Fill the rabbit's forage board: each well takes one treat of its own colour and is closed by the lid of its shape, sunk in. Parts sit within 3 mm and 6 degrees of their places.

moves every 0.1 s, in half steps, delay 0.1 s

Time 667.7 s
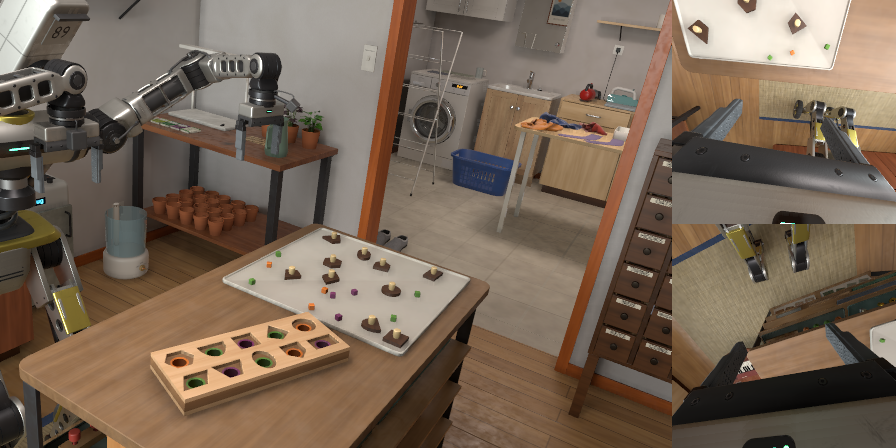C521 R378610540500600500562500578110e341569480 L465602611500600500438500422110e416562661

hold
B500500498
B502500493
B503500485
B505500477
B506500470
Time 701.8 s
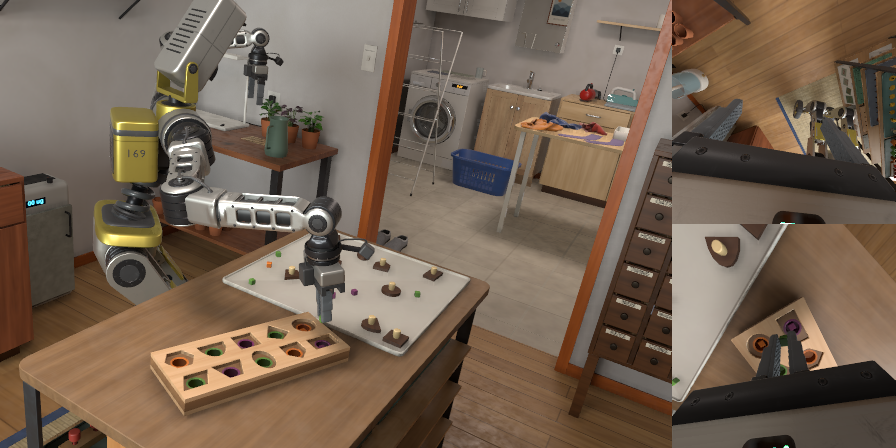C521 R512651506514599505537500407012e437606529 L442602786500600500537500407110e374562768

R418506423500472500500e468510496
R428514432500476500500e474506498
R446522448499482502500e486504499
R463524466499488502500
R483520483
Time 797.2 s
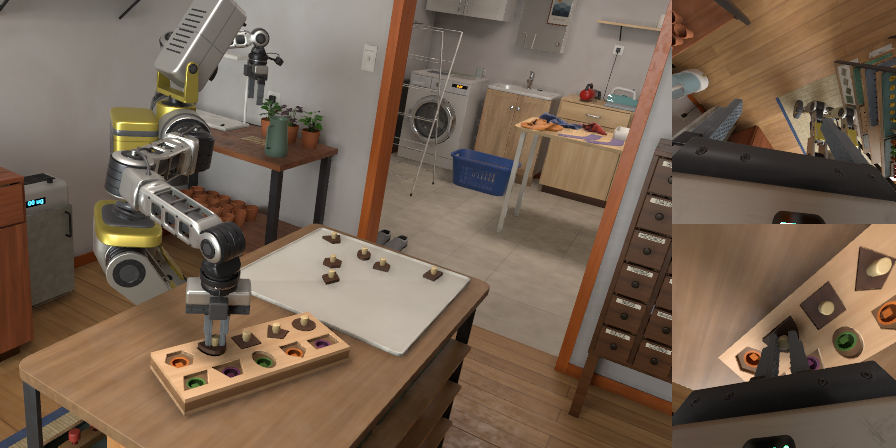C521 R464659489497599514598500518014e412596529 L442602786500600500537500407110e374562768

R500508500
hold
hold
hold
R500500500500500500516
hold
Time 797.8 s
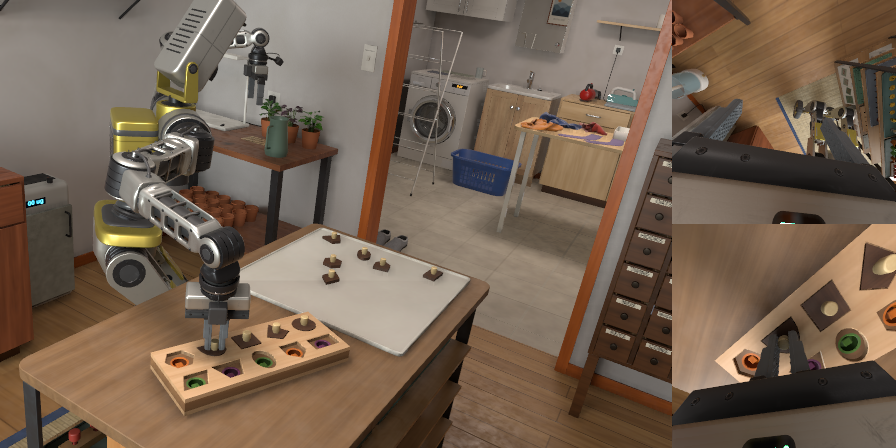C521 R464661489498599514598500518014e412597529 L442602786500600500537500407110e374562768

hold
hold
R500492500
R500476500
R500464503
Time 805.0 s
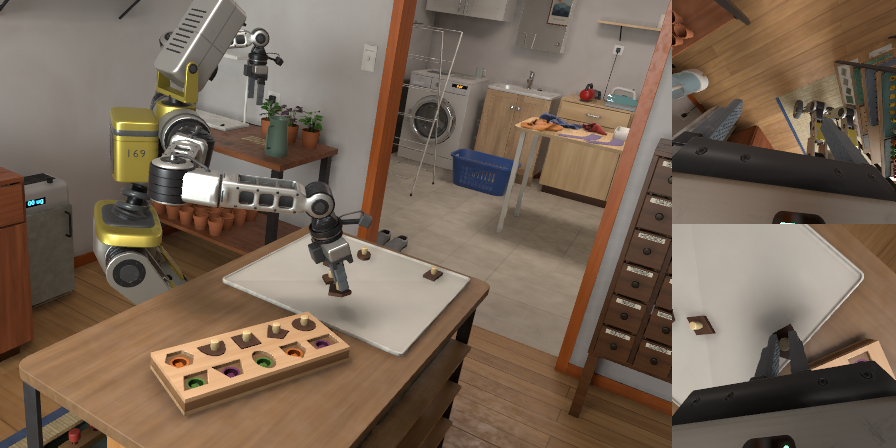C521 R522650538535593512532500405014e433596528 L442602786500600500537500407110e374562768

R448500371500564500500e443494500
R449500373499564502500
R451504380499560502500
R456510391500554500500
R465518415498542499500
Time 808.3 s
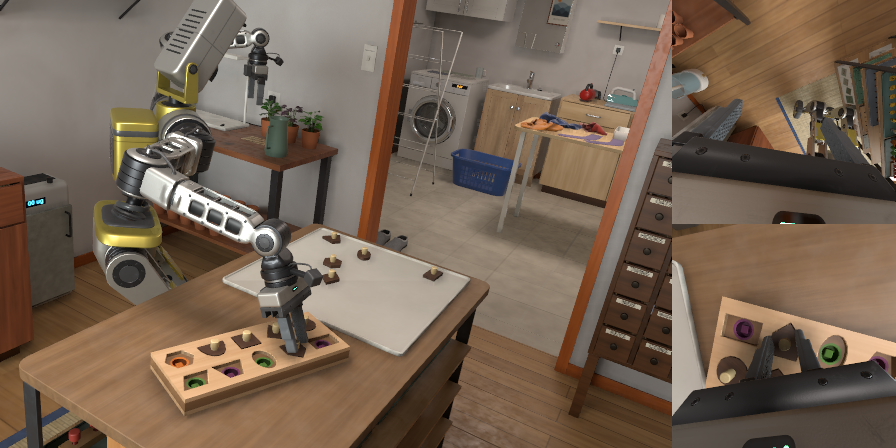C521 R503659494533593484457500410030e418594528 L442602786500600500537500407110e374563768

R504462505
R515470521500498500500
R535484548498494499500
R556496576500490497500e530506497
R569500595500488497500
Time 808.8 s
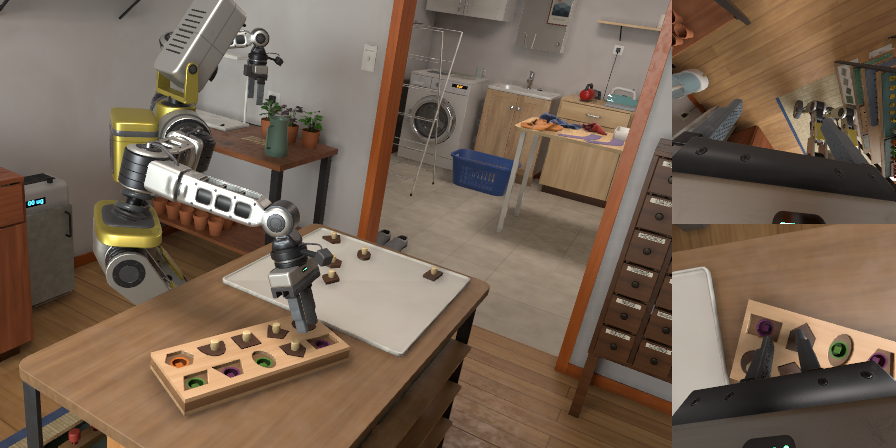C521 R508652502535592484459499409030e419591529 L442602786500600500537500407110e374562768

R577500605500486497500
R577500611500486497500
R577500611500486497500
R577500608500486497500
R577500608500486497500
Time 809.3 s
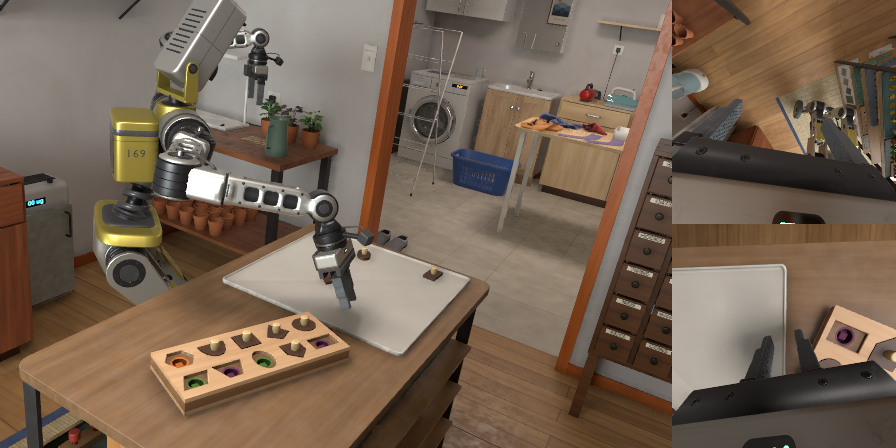C521 R529652530539592488471500404030e435593528 L442602786500600500537500407110e374562768

R579500609500486497500
R579500609500486497500
R577500608500486497500
R576500610498486496500
R577498611499486494500
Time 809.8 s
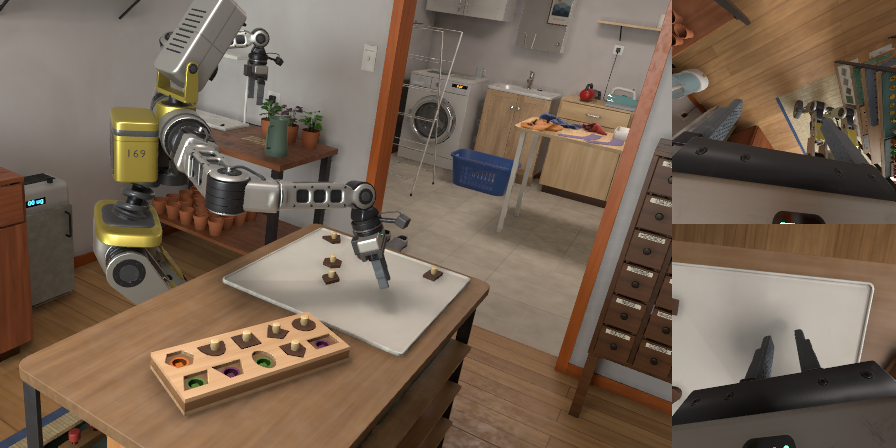C521 R551652559542591493484500401030e459600535 L442602786500600500537500407110e374562768

R577498611501486496500e587518564
R579498609500486497500e585510574
R579498609500486497500
R576502610501486496500
R574502606501486496500
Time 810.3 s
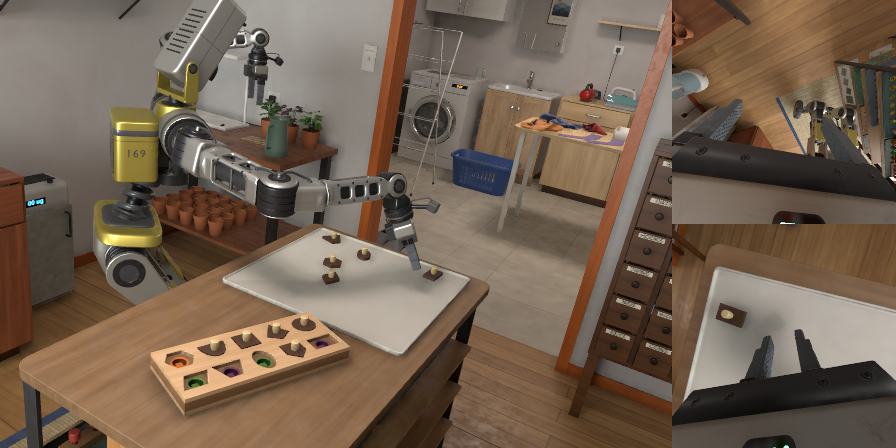C521 R573652588545590498497500400030e483605553 L442602786500600500537500407110e374562768

R570506598501488496500
R559514582500490497500
R542524558500492497500
R525526533
R512522511501498498500
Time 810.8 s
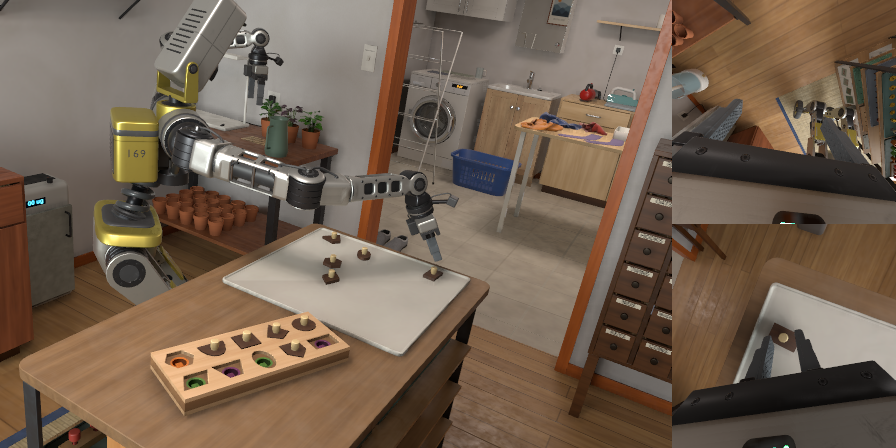C521 R589655610546589503507500400030e497608578 L442602786500600500537500407110e374562768

R503512502
R501504498
hold
hold
hold
R500510500
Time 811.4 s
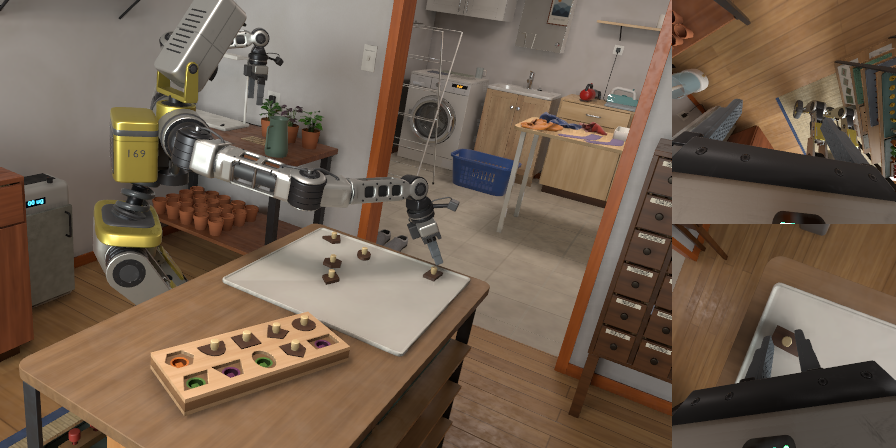C521 R590658611547588504507500400030e498609580 L442602786500600500537500407110e374562768

R500522500
R500532500
R501534498
R501526498
R500518500
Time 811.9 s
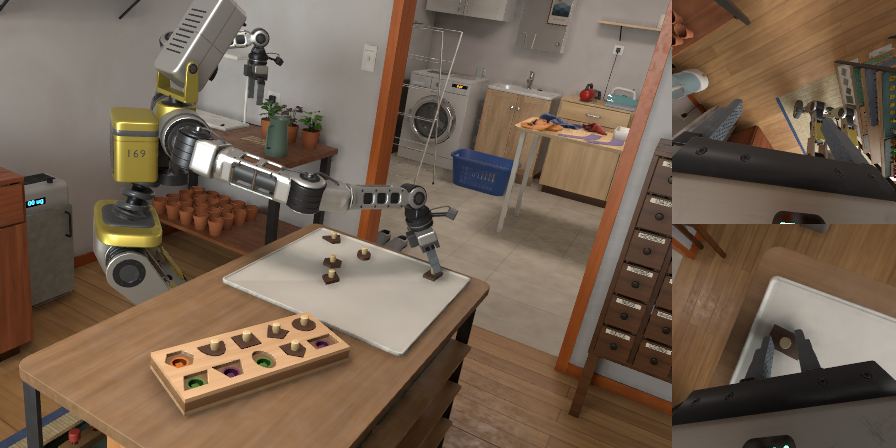C521 R590664611547588503507500400030e498612581 L442602786500600500537500407110e374562768

hold
hold
hold
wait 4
R500500500500500500470
hold
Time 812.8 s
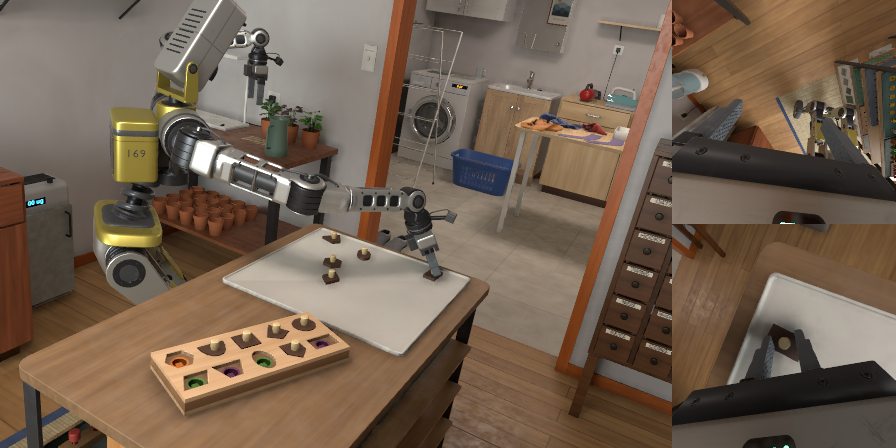C521 R590666611547588504507500400030e498612581 L442602786500600500537500407110e374562768

hold
hold
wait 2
R500480500
R500458500
R498440496
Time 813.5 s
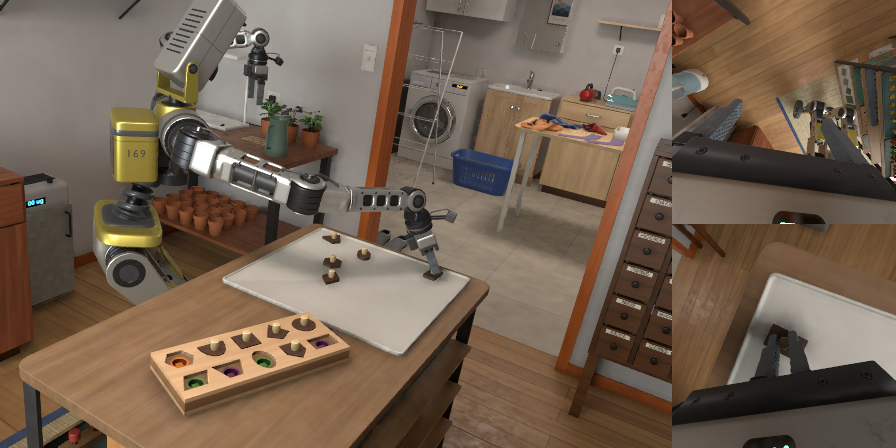C521 R590664611547588503507500400014e498612581 L442602786500600500537500407110e374562768

R493438490
R478446466500504500500
R460460439500506500500
R442480410500508500500
R431494395499508502500
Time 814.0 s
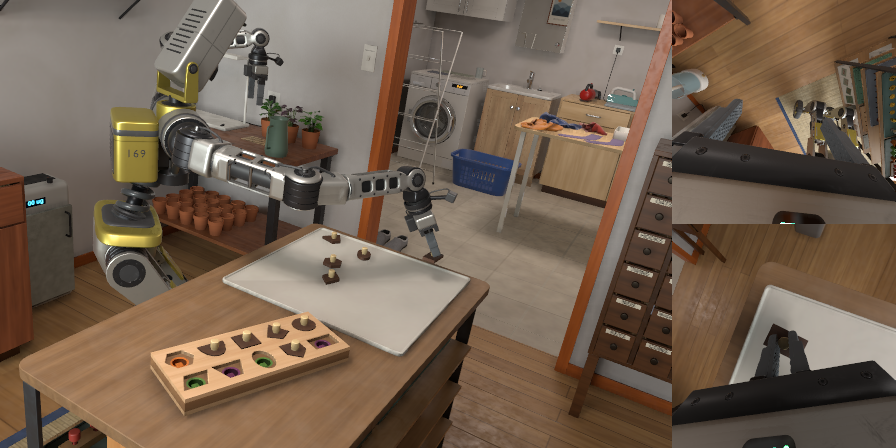C521 R585650604548588502505500400014e494606571 L442602786500600500537500407110e374562768

R428502388499510502500
R428502388502510501500
R425502389502510501500
R425500389499510502500
R425500389499510502500
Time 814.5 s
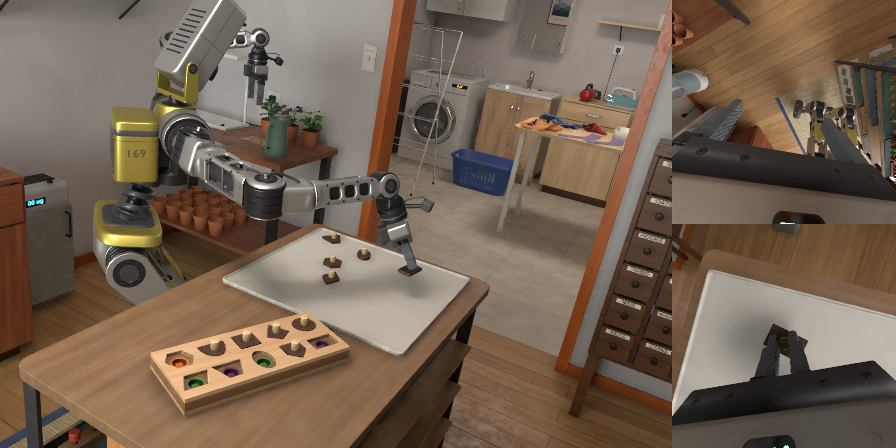C521 R565649575548588498496500400014e474604545 L442602786500600500537500407110e374562768

R427502387502508501500
R427502387502508501500
R427500390500510500500e407476462
R427500390500510500500
R427500390500510500500
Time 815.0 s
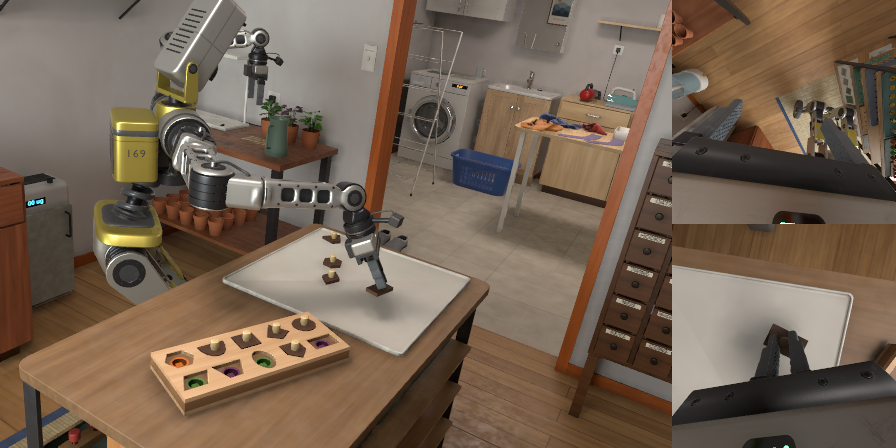C521 R544649545547588494487500401014e449597531 L442602786500600500537500407110e374562768

R427500390499510502500
R429500391499510502500e424488492
R432504396499510502500
R438510405500508500500
R451520427500506500500
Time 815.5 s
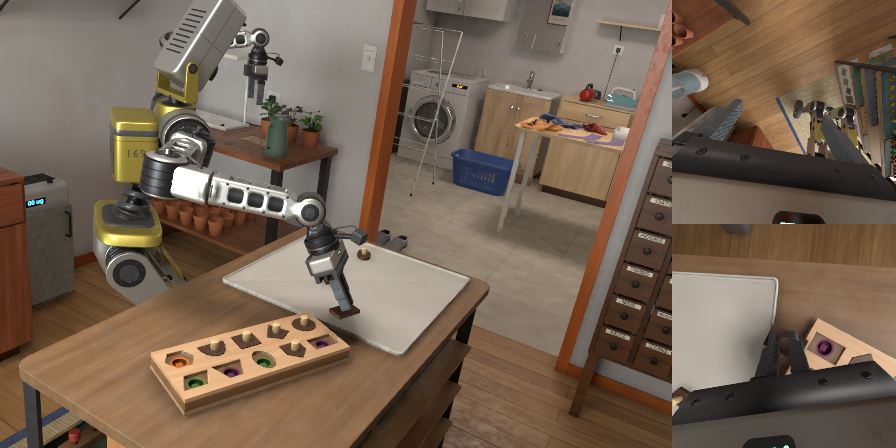C521 R524649517546588489478500402014e428593528 L442602786500600500537500407110e374562768

R468524452500506500500
R486522475
R494514491
hold
hold
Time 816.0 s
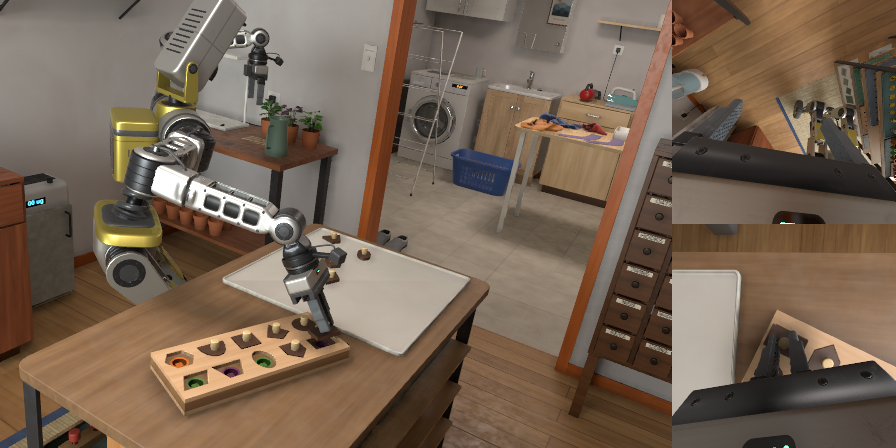C521 R516654505546588488474500403014e422593528 L442602786500600500537500407110e374562768

hold
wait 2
R503504500
R503510500
R500514500
R498516499
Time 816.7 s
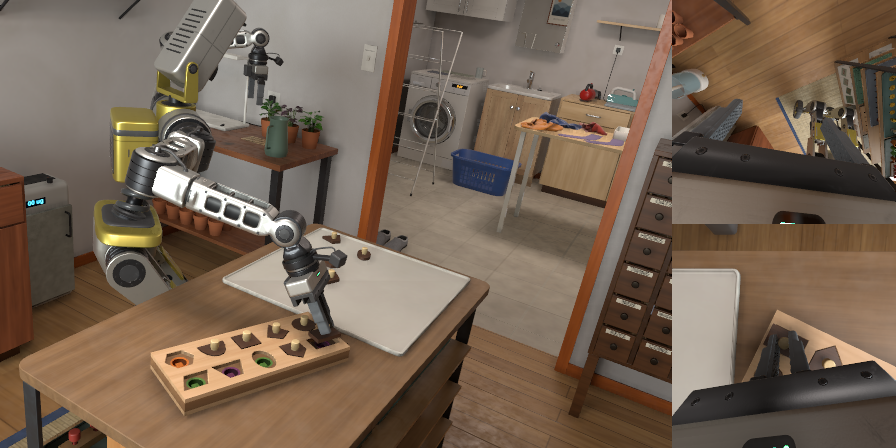C521 R517656505546588488474500403014e423593528 L442602786500600500537500407110e374562768

R500516500
R500516500
R500514500
R500508500
Re498510499
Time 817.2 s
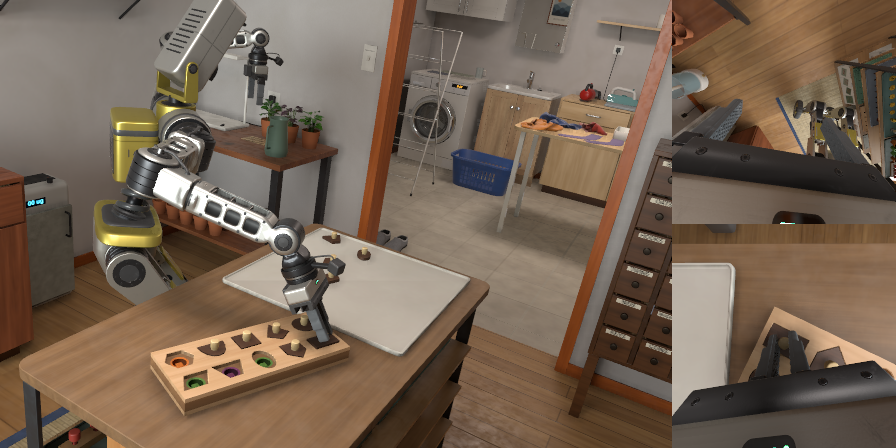C521 R517660505546588487474500403014e423593528 L442602786500600500537500407110e374562768

hold
hold
hold
R500500500500500500516
hold
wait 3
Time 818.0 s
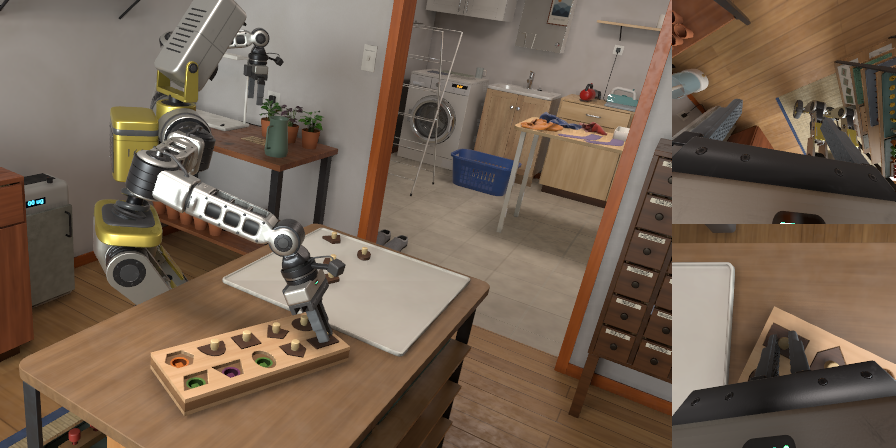C521 R516660505546588487474500403014e423594528 L442602786500600500537500407110e374562768

hold
R500498500
R500484500
R502468501
R501462506
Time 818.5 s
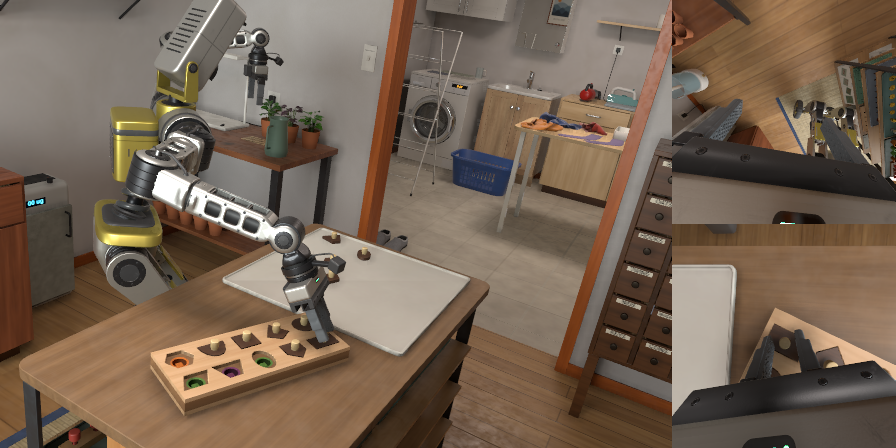C521 R517658505546588487474500403030e423594528 L442602786500600500537500407110e374562768

R502464514
R506478539502500501500
R514492569
R520498601500500503500
R523500621e532498501
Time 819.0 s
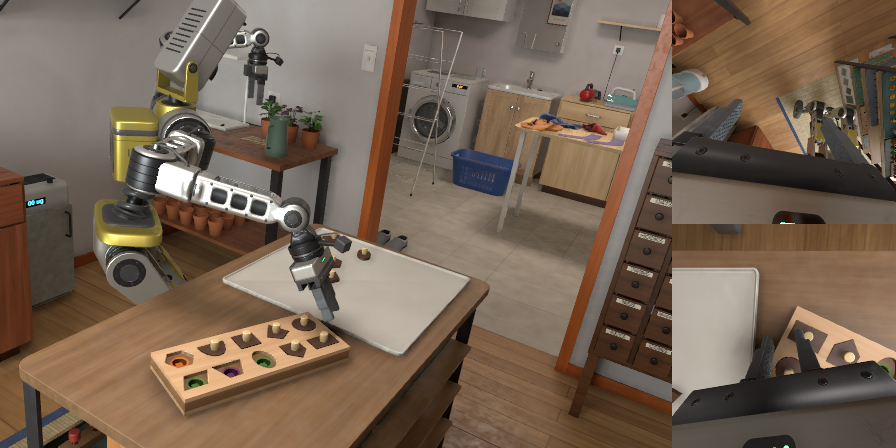C521 R519651516545589488474500403030e423592528 L442602786500600500537500407110e374562768

R524500629500500503500e542506501
R526502630502500504500e556514501
R526502630
R527500629500500503500
R524500629502500504500
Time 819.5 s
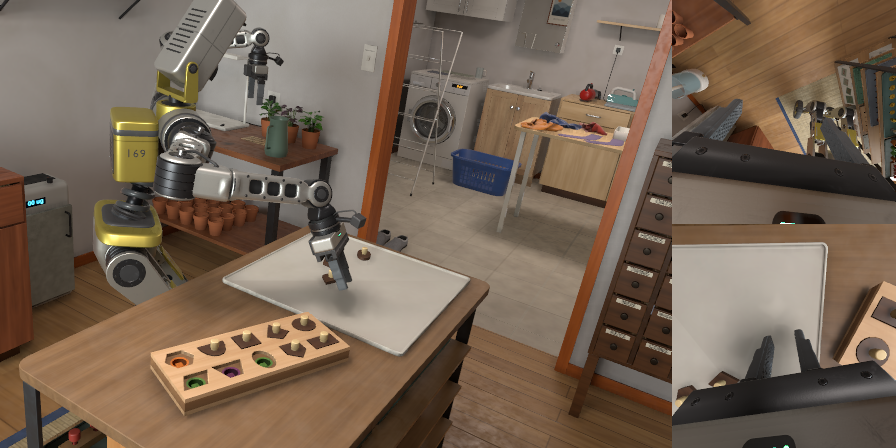C521 R527652551542590488474500403030e435593528 L442602786500600500537500407110e374562768

R524500629502500504500
R524502629
R526502628500500503500
R524500629
R524500629502500504500
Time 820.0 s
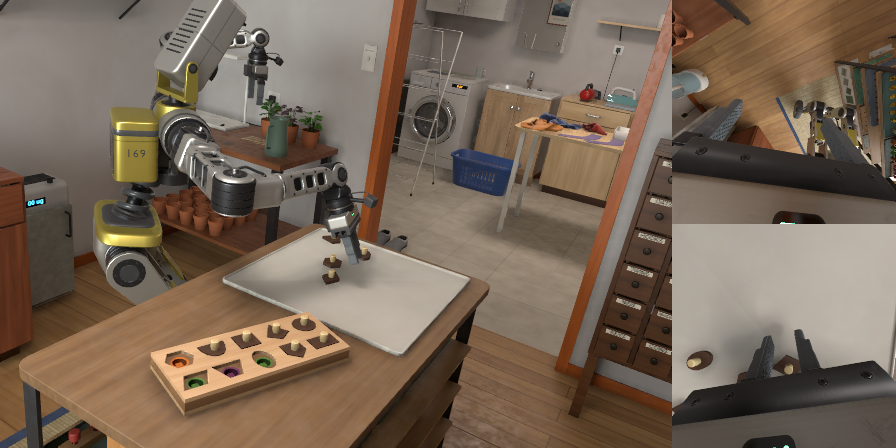C521 R534652586540591489474500403030e462601536 L442602786500600500537500407110e374562768

R524500629e596522582
R526502628500498503500e587518591
R524504619500498503500
R520512609
R516520583
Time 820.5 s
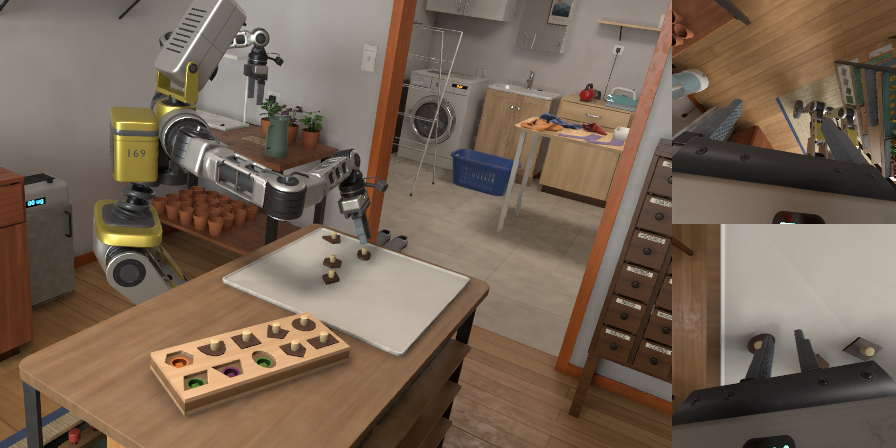C521 R542653619537593490475500403030e487608558 L442602786500600500537500407110e374562768

R510526557
R504522528502500501500
R503514510
R502508501
hold
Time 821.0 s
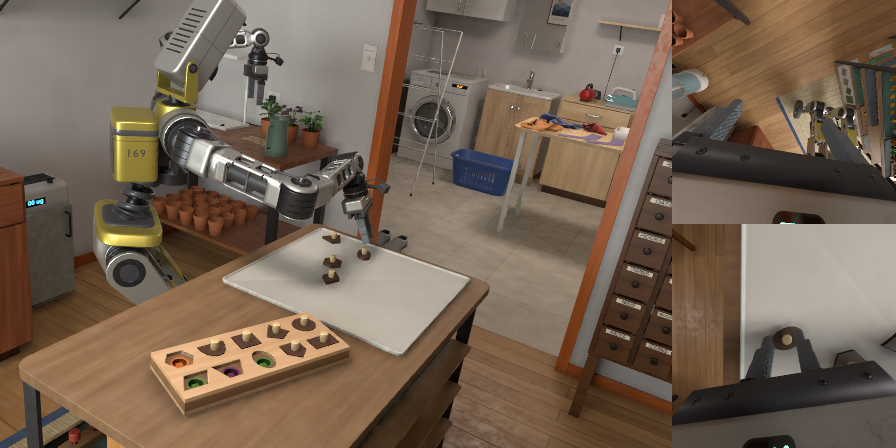C521 R544658630536593490474500403030e493612570 L442602786500600500537500407110e374562768

hold
hold
R498510499
R498522499
R500530500
R500534500
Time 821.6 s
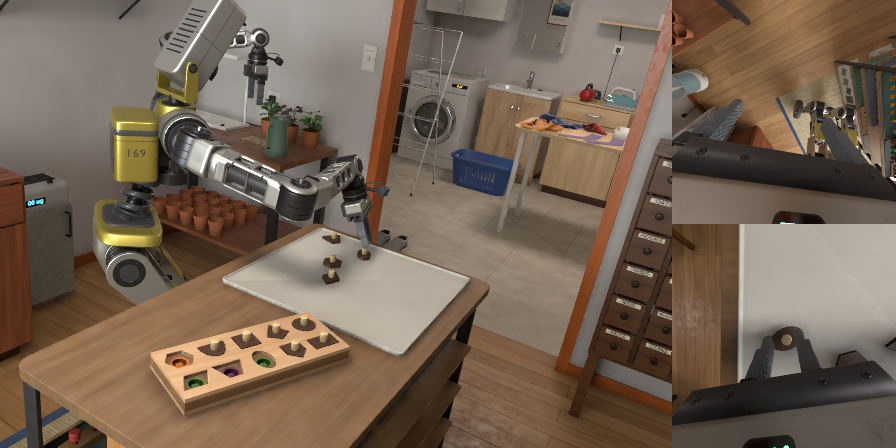C521 R544660630536593491475500403030e493613570 L442602786500600500537500407110e374562768

R500528500
R500516500
R500506500
hold
hold
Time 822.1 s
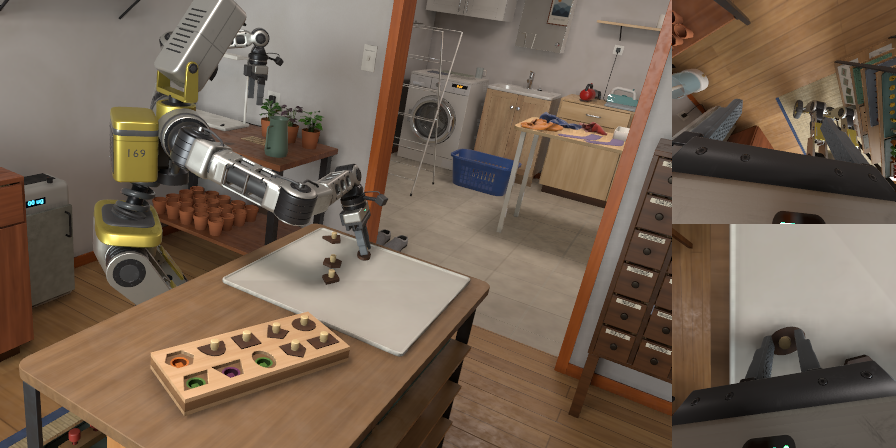C521 R544666630536593491475500403030e493615570 L442602786500600500537500407110e374562768

R500500500498500499470
hold
R500500500500500500500
hold
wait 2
R500482500
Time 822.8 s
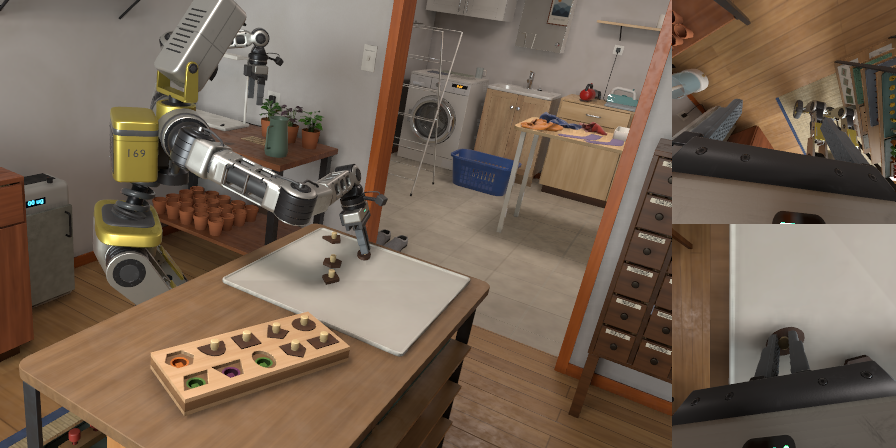C521 R544666630536593490475500403014e493615570 L442602786500600500537500407110e374562768

R500460500
R500442497
R497436488500498500500
R487444461500494500500
R476460431499490502500
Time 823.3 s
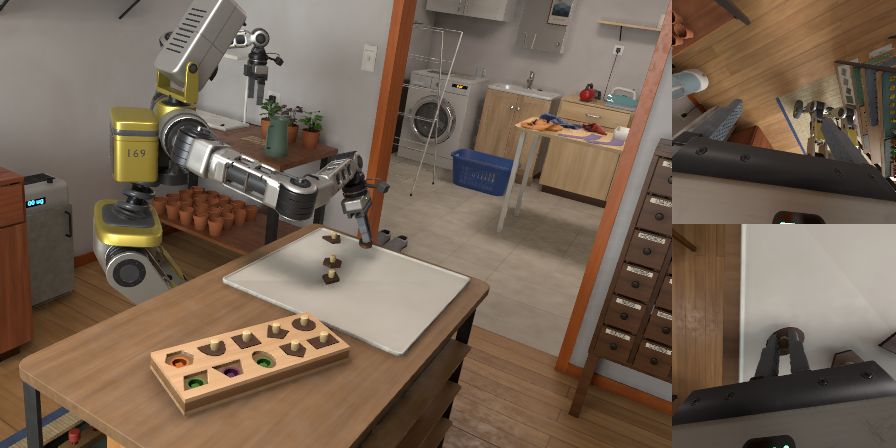C521 R543655629537593491475500403014e493611569 L442602786500600500537500407110e374562768

R466478404500486500500
R461492387500484500500
R458500378500484500500
R456500377499484502500
R455500378499482502500
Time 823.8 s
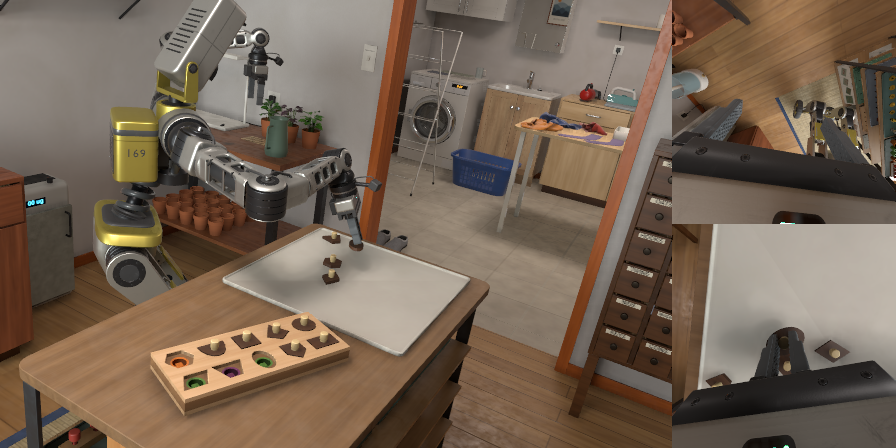C521 R534649603538592495488500401014e475605545 L442602786500600500537500407110e374562768

R458500378502482501500
R458500378502482501500e372460448
R456500377500484500500e379472466
R456500377499484502500e387474479
R456500377499482502500e394476489
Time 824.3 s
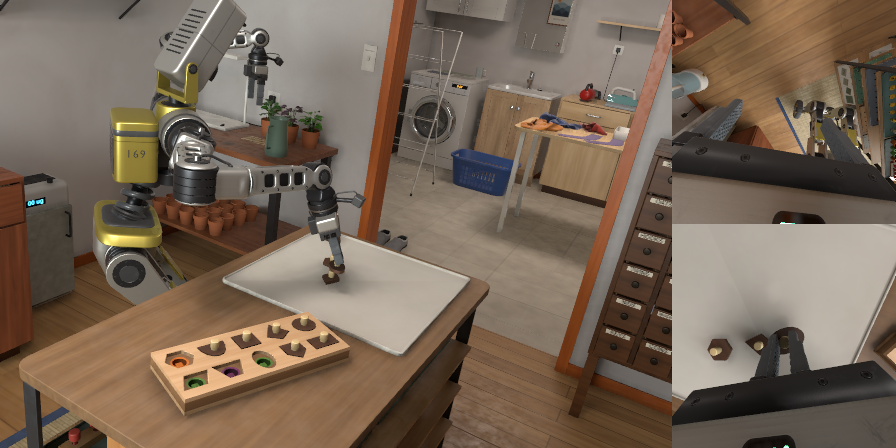C521 R521649570538593502504500400014e441595529 L442602786500600500537500407110e374562768

R456500377498482499500e407482499
R458500378498482499500e422494502
R458500378499482502500e438502504
R456500377499482502500e452508505
R456500377500482500500e462512504
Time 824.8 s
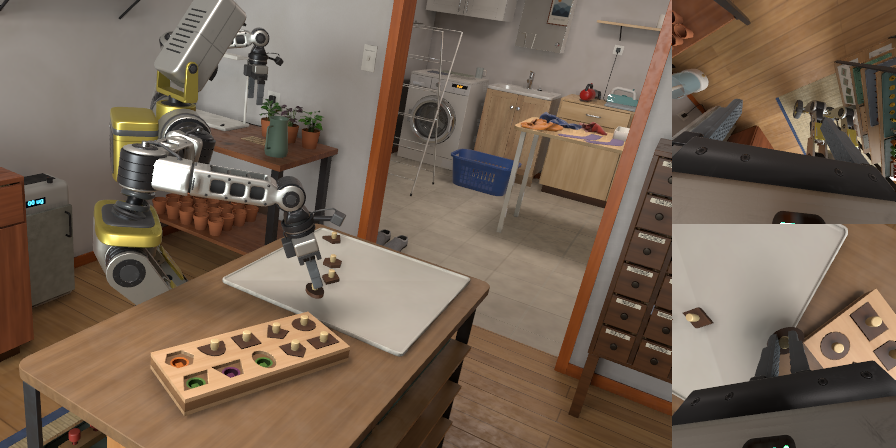C521 R509649537537593508520500402014e417591529 L442602786500600500537500407110e374562768

R456500377500482500500e479516502
R456502377497482500500e493518500
R458502381497482500500e510516497
R461504387500482500500e524520495
R464508397500484500500
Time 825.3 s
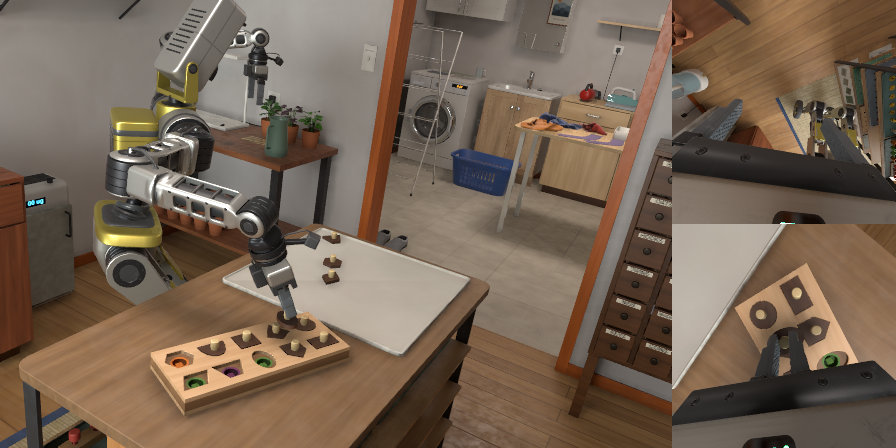C521 R496649504535593514536500407014e412596529 L442602786500600500537500407110e374563768

R472520420497488500500
R482526447497492500500
R491520471
R497514490
hold
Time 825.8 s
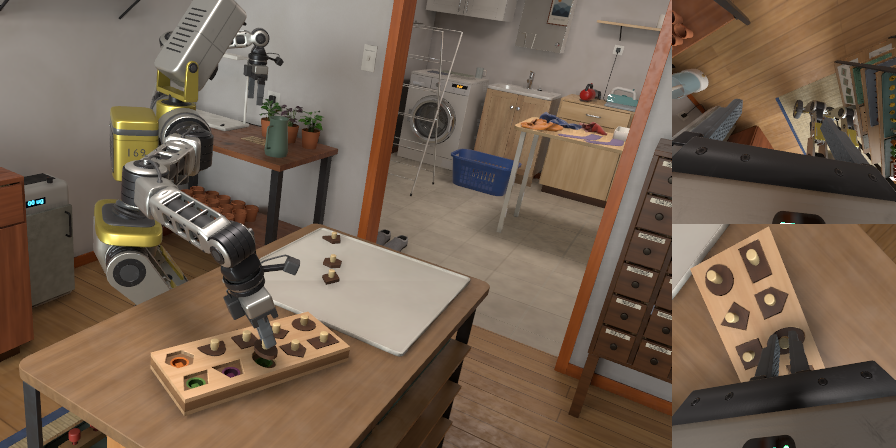C521 R489654486534592517545500411014e420600528 L442602786500600500537500407110e374562769

R500502500
hold
hold
hold
R500504500
R500508500
